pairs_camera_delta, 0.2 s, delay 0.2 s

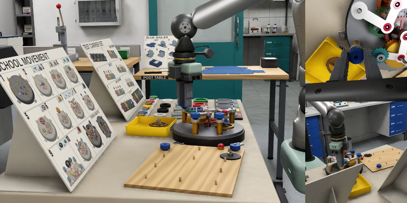R 96 3 1258, 2 98 19, 54 15 -83, 24. Base. Camera 337, -2 -98 -19

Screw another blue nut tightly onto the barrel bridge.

position x=+0 y=+1 z=+0 rotation rx=-0.5 ry=-24.4 rz=-4.7 grip=+10
